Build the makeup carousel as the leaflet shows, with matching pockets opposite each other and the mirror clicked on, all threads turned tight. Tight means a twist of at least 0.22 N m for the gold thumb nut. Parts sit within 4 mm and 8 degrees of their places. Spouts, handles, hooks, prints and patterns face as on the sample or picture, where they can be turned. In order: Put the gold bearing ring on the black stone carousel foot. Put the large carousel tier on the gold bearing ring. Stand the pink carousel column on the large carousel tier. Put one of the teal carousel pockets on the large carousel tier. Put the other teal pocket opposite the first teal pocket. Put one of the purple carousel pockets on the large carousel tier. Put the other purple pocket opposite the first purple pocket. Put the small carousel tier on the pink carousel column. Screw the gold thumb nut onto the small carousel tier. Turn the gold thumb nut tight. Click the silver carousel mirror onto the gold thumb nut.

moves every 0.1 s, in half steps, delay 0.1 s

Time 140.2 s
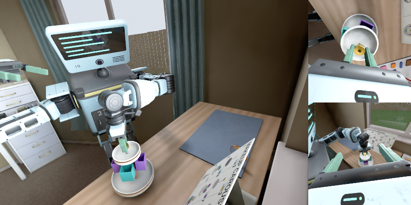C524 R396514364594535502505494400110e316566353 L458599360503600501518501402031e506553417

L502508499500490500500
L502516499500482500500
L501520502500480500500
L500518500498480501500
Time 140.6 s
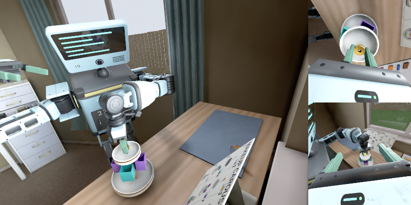C524 R396514364594535502505494400110e316566353 L458601360503600501528500404031e507554417

L500516500498478501500
L500512500500478500500
L500508500500480500500
L500506500500488500500
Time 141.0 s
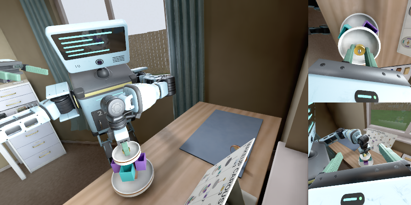C524 R396514364594535502505494400110e316566353 L458604360502600501543500410031e507556418

L500504500502530499500
L500504500502576499500
L500504500502600499500
L500504500502606499500
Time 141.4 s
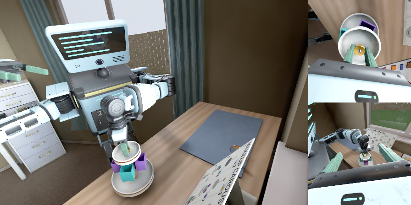C524 R396514364594535502505494400110e316566353 L458604360502600500501500400031e507556417

L500504500503606500500
L500504500503606500500
L500504500502606499500
L500504500502608499500
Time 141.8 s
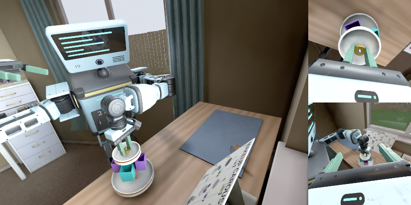C524 R396514364594535502505494400110e316566353 L458604360502600500431501427031e507557417

L500504500504608499500
L500504500503608498500
L500504500503606498500
L500504500503606498500
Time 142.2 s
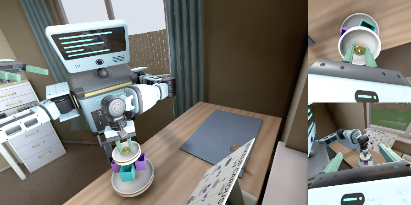C524 R396514364594535502505494400110e316566353 L458604360501600500400501496031e507558417

L500504500503606498500
L500504500503606498500
L500504500502606499500
L500504500502608499500
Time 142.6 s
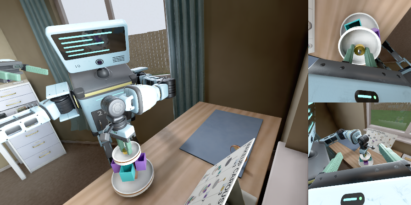C524 R396514364594535502505494400110e316566353 L458604360501600501425501567031e507558417

L500504500502608499500
L500504500502606499500
L500502500502606499500
L500502500502608499500
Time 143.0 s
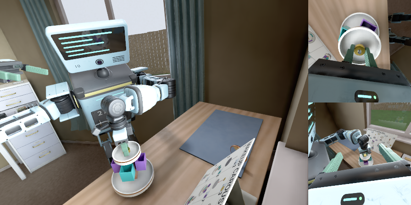C524 R396514364594535502505494400110e316566353 L458604360501600501494500600031e507559417

L500502500502606499500
L500502500502604499500
L500502500502604499500
L500502500502606499500
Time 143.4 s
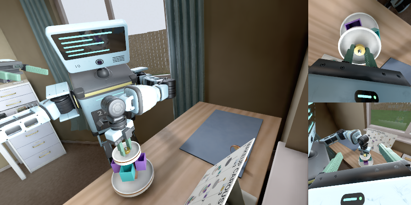C524 R396514364594535502505494400110e316566353 L458604360501600501565499576031e507559417

L500502500502606499500
L500502500502604499500
L500502500502604499500
L500502500502604499500
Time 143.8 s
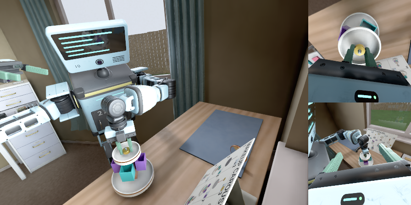C524 R396514364594535502505494400110e316566353 L458604360501600501600499508031e507559417

L500502500502604499500
L500502500500598497500
L500502500500562497500
L500500500500524497500
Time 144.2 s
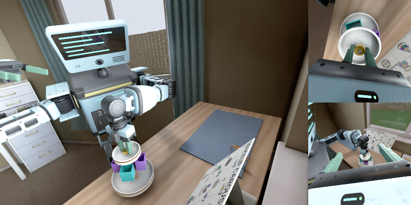C524 R396514364594535502505494400110e316566353 L458604360501600501585499447031e507560417

hold
hold
L500502500500498497513
hold
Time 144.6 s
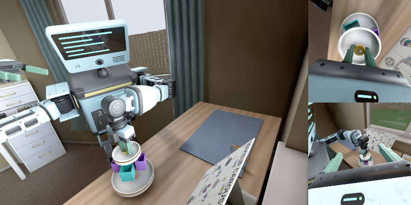C524 R396514364594535502505494400110e316566353 L458604360501600501584499445036e507560417

hold
hold
L500500500500492500500
L502498499500454500500
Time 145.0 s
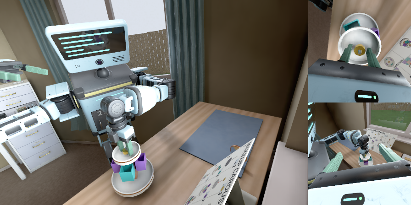C524 R396514364594535502505494400110e316566353 L458605360502600501585498447044e507560417

L502498499500414500500
L502498499499394498500e501492502
L500498500499390498500
L500498500497388500500
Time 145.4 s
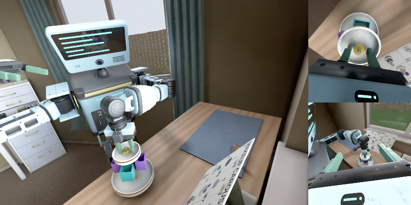C524 R396515364594535502505494400110e316566353 L458604360503600501599497516044e507558417

L500500500498390501500
L500500500498390501500
L500500500500388500500
L500500500499388498500
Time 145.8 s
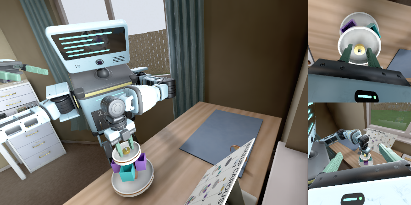C524 R396514364594535502505494400110e316566353 L458604360502600501556498583044e507558417

L501500502499390498500
L500500503499390498500
L500500500498388501500
L499500498498388501500
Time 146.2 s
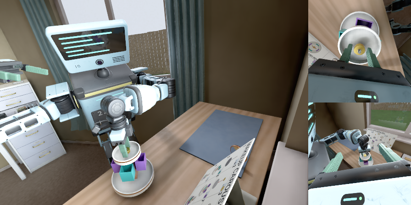C524 R396514364594535502505494400110e316566353 L458604360502600501477500597044e507558417

L500500500499388498500
L498500501499388498500
L498500501499390498500
L500500500498388501500
